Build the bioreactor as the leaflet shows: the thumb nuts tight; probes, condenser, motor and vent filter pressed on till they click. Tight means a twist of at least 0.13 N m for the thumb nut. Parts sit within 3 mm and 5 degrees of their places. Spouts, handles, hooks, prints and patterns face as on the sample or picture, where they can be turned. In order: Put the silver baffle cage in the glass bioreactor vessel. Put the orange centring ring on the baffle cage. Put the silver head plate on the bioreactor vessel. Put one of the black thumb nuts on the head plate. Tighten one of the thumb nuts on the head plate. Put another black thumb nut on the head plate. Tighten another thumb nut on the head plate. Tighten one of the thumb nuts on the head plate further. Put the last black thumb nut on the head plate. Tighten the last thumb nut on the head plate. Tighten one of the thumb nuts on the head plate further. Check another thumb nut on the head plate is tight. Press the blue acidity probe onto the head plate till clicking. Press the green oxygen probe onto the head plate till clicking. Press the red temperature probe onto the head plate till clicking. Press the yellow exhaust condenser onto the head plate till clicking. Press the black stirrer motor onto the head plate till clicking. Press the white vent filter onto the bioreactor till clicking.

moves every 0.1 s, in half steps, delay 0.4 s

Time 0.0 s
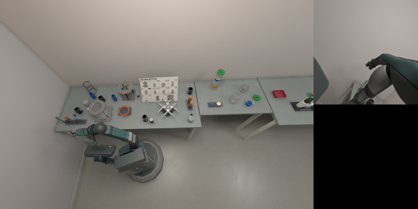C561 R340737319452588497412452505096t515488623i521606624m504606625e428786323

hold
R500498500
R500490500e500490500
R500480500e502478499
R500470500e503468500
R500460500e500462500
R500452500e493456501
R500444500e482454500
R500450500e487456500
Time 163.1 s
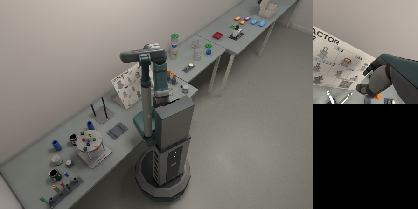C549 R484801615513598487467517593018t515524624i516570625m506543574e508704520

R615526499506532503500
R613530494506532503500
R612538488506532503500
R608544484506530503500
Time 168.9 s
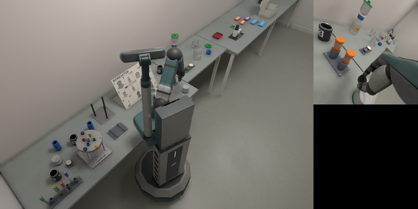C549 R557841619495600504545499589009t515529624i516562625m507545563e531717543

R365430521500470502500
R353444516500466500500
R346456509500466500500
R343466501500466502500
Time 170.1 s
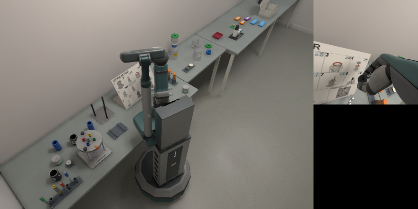C549 R485804616494600499489500599009t515529624i516562625m507545563e508703515

R363492410500464500500
R370492401500462500500
R377494392500464502500
R384494385498464502500
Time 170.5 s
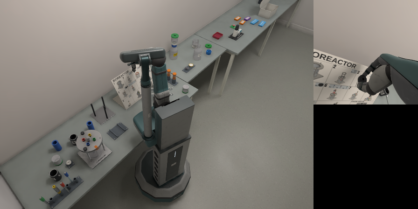C549 R456801605494600498464500593009t515529624i516562625m507545563e505703512

R391494377498464502500
R397496372498464502500
R406496365500464502500
R417496360500464502500
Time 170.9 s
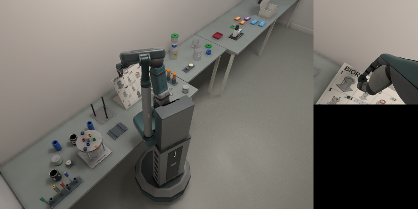C549 R427799583495600497439500579009t515529624i516562625m507545563e502702509

R428496353498464500500
R438498348498462500500
R451498344500464502500
R463500341498464502500
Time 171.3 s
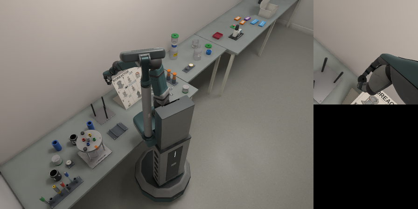C549 R409798562496600495422500563009t515529624i516562625m507545563e499702505

R476500338498464500500
R486502337498464500500
R500504335498462500500
R512508336498462500500
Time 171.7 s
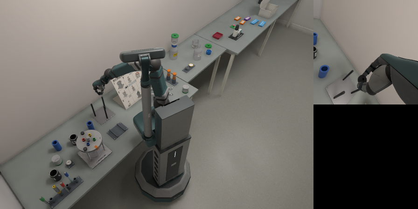C549 R395797529498600494407500538009t515529624i516562625m507545563e498702501

R526514340498464502500
R537524345498464502500
R546542358498466500500
R546558378498470500500
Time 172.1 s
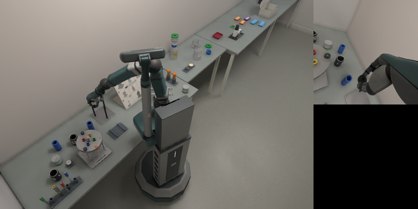C549 R393797497500600494401500512009t515529624i516562625m507545563e499702497

R534574409498478500500
R519580442498486500500
R508568467
R502548484
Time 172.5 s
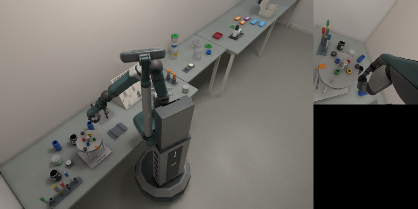C549 R400803468501600494401500487009t515529624i516562625m507545563e500702494

R503526494
hold
R500500498
hold
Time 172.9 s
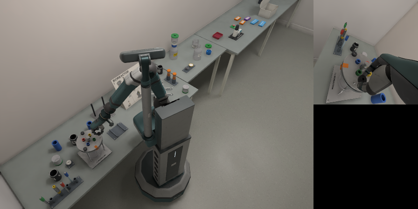C549 R405816455502600494403500476009t515529624i516562625m507545563e491704489

hold
hold
R500504502
R500508504
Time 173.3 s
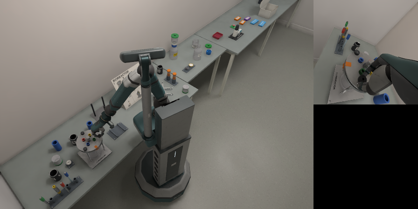C549 R405821454502600493403500476009t515529624i516562625m507545563e489705488

R500514502
R500516502
R500516500
R500514500
R500510500
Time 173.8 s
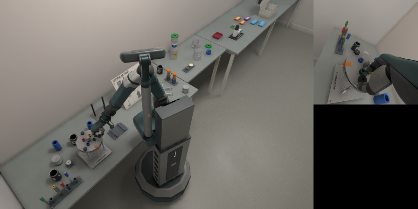C549 R405822454501600493403500476009t515529624i516562625m507545563e488705488

hold
hold
Rt501512497i501490497
Rt500504499i500496499
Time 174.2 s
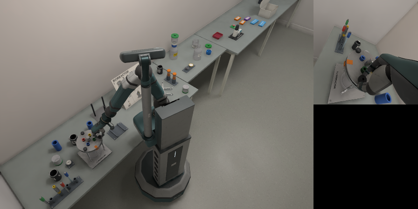C549 R405825454502600493403500476009t515529624i516562625m507545563e485706487

Rt500499500i500501500
Rt500497500i500503500
Rt500495500i500505500
Rt500488500i500513500m500501503
Rt500490500i500511500m500500506
Rt500494500
Ri500507500m500500506
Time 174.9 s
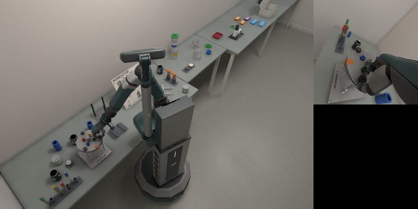C549 R405825454502600493403500476012t515528624i515564625m507545563e485706487

Ri499508501m500499505
Ri499509501m500499505
Ri499510501
Ri499511501
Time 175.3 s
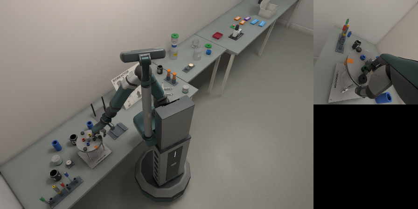C549 R405826455502600493403500476025t515517624i516571625m507545568e485706487

Ri499511501
R496498500500502500500i499512501
R494496499497508494500i499513500
R492494499493516489500i499513500
R492492501492522485500i499513500
R492490501490526483500i499514500
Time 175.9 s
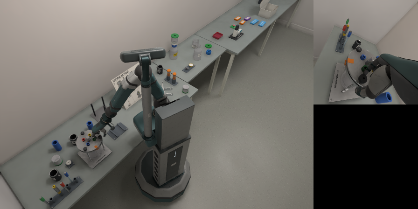C549 R405826455502600493403500476026t515517624i515572625m507544574e485706487

R492490501490528481500
R492490503490528481500
R494492503490528481500i500509500
R496492504492530481500i500502501
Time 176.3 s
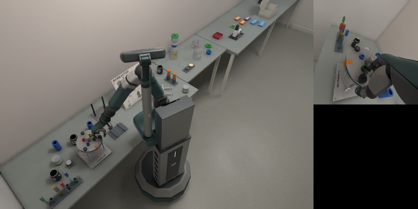C549 R406825455509599489401507486027t515517624i515574625m507544574e485706487

R498494504492530481500i501492500
R498494504494530481500i501490500
R498494502494530481500i501492500
R498494502494530481500i500496500
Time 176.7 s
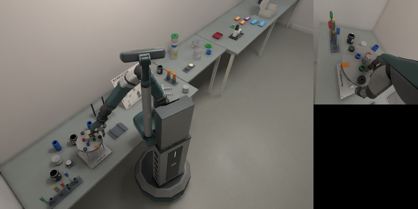C549 R405823455518596480402519502032t515517624i514585625m507544574e484706487

R498494502496530481500
R498496502496530481500
R498496502498530482500
R498494502498530482500
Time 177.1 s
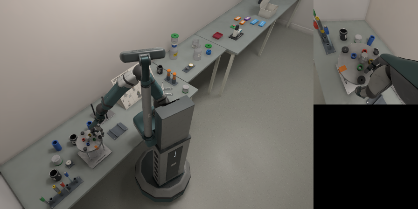C549 R405822455527591469410535524029t515517624i515578625m507544574e482707487

R496490500500526484500
R497488494499520488500
R502502480501506494500
R515518473500496498500
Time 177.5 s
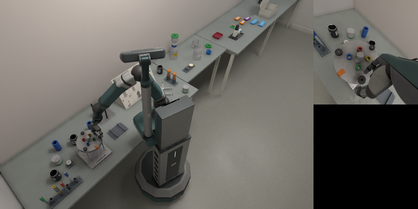C549 R404821455531587461421546540028t515517624i515576625m507544574e479708486

R540516502500498500500
R552502538500506500500
R517490530
R463484492i499494500
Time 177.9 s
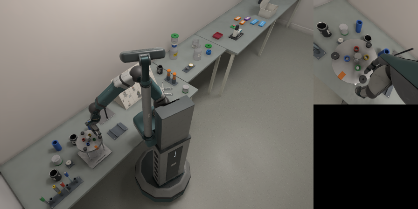C549 R404819453533583455434554552028t515517624i515576625m507544574e477709485

R455500467500496498500i500499500
R494520467500492498500
R542514505500498500500
R556500538500506502500
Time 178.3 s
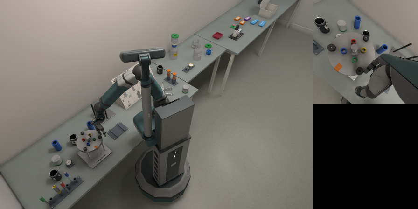C549 R410820456532583455434554553028t515517624i515577625m507544574e481707487

R515490530
R460484494i499493500
R455500469500496498500i500498500
R494520467500494498500
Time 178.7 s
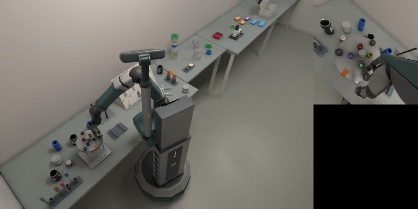C549 R406821451534583456433554551028t515517624i515578625m507544574e478709485

R540512504500498500500
R556498538500506502500
R515490530
R462484494i499492499
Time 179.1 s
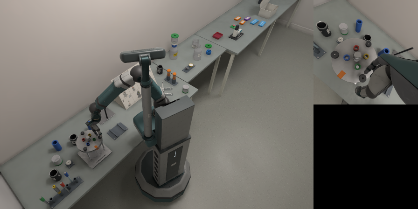C549 R404820453533583456434554552027t515517624i515576625m507544574e477709485

R455500469500496498500i500498500
R493520469500494498500
R542514505500498500500i500501500
R562500539500506502500
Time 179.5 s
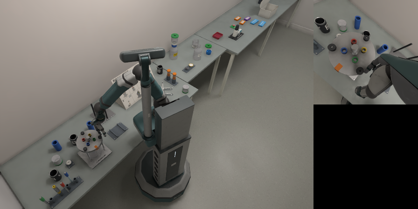C549 R410820456532583455434554552028t515517624i515577626m507544574e481707487

R554502540
Ri499493500
Ri500498500
hold
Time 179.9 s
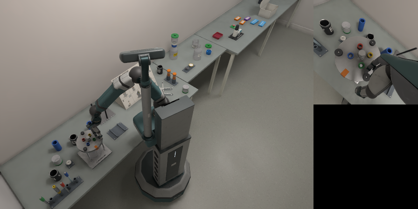C549 R406821452533583456433554551030t515517624i516581626m507544574e478709485

Ri500501500
Ri500501500
R500498500
R500498502
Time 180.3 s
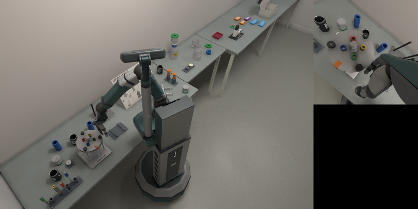C549 R413821457532583455434554553027t515517624i515575625m507544574e483706488

R502498502
hold
hold
R463490490
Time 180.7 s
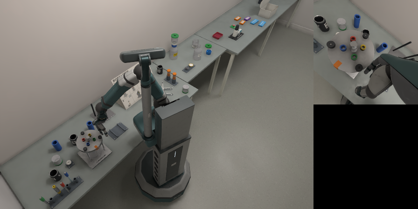C549 R413821457532583455434554553027t515517624i515576625m507544574e483706488

R432482478
R451498466500496500500
R496518467500494500500
R540516502500498500500
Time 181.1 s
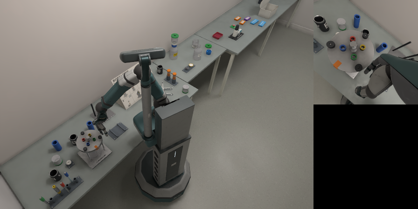C549 R413821457532583455434554553027t515517624i515576625m507544574e484706488

R554500538500506500500
R517490530i499495500
R463484492i500494500
R455500467500496498500i500498500
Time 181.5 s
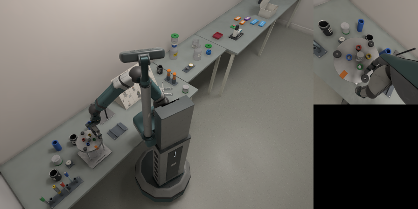C549 R405821451534583456433554551028t515517624i515576625m507544574e477709485

R493520469500492500500
R542514505500498502500i500501500
R556500538500506500500
R515490530i499495500
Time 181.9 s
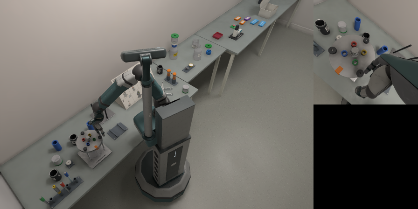C549 R409819456532583455434554553028t515517624i515577625m507544574e479708486

R460484494i499493500
R457500469500496500500i500498500
R496520467500494500500
R540514504500498500500
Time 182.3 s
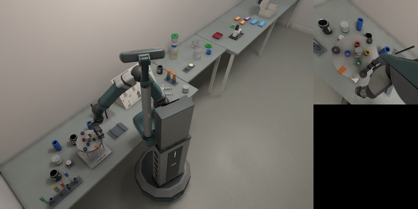C549 R410821455533583455434554552030t515517624i516582625m507544574e481707487

R554500538500506500500
R517490530
R462484494i499494500
R455500469500496498500i500499500
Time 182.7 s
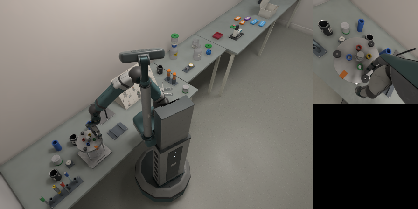C549 R405821451534583456433554551027t515517624i515576625m507544574e477709485

R494520467500494500500
R542512505500498502500
R556498538500506502500
R515490530
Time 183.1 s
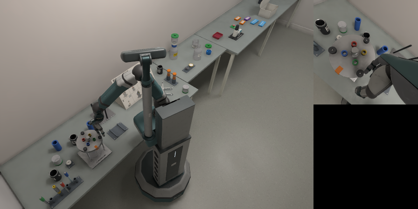C549 R407819455532583455434554553027t515517624i515576625m507544574e479708486

R460484494i499493499
R455500469500496498500i500498500
R494518467500494498500
R540514504500498500500i500501500
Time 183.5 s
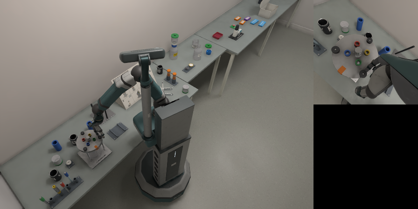C549 R410821455532583455433554552030t515517624i516582626m507544574e481707487

R554500538500506502500
R517490530500506498500
R462484494i499494500
R455500469500496498500
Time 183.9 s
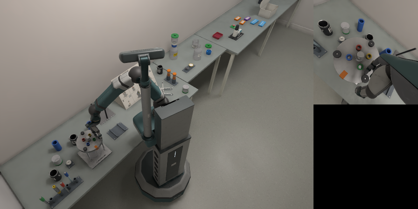C549 R404821452534583456433554551027t515517624i515576625m507544574e477710485

R494520467500494498500
R542514505500498500500
R556498538500506502500i501500500
R517490530i499495500
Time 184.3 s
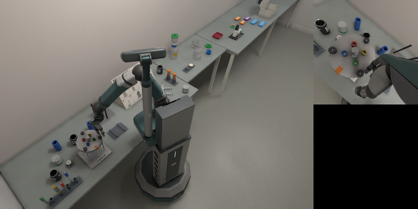C549 R407819455532583455434554553028t515517624i515577625m507544574e479708486

R460484494i500494500
R455500469500496498500i500499500
R494520467500494498500
R542514505500498500500
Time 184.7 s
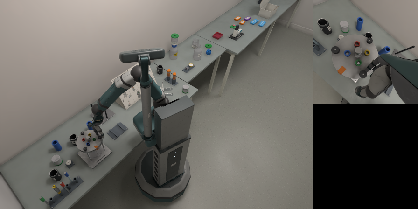C549 R410821455533583455434554552030t515517624i515581625m507544574e481707487

R554498538500506502500
R515490532
R460484498i499494500
R455500471500498498500
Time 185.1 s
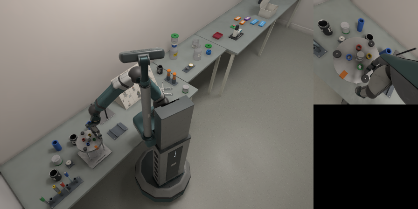C549 R405822451534583456433554551027t515517624i515576625m507544574e477710485

R492520467500494498500i500499500
R529514491500496500500i500501500
R540502521500502502500i500501500
R534502524i499497500
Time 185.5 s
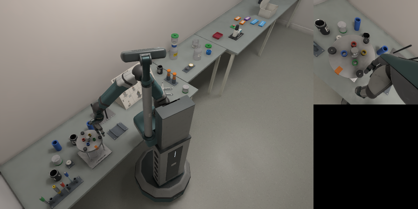C549 R408820456532583455434554553028t515517624i515577625m507544574e479708486

Ri499493500
Ri500493500
hold
R498498498i501493499
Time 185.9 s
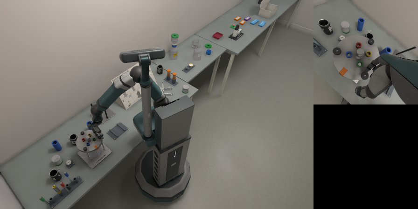C549 R407821453533583456433554551031t515517624i516582625m507544574e479708486

R480488498500502500500i501493499
R460482498i502493499
R470496483500498500500i502493500
R499516472500494500500i501500500
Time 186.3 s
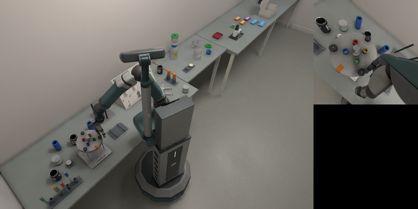C549 R410822455533583455434554552029t515517624i514579625m507544574e480708486

R534516498500498500500i500503500
R549502530500504500500i499504500
R517492528500506498500
R473486503
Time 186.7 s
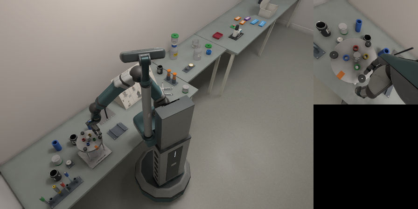C549 R404820453533583455434554552026t515517624i516572625m507544574e477709486

R462500476500498498500i499498500
R492518467500494498500i500499500
R527514491
R540500521500502502500
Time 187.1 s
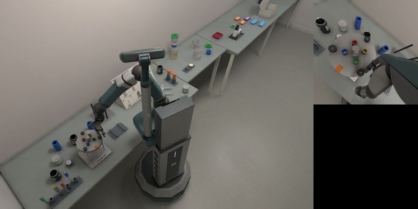C549 R409821456532583455434554552029t515517624i515578625m507544574e480708487

R534500524
Ri498493500
R517504508i498491500
Ri497488500
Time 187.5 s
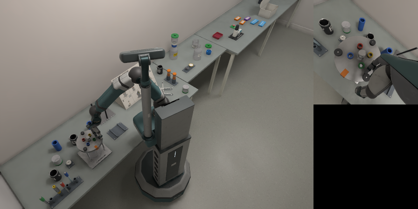C549 R406822451534583456433554551029t515517624i516579625m507544574e477709485

Ri497487499
Ri496486499
R515500506t500504500i495499499
R515488506502498496500i496501499
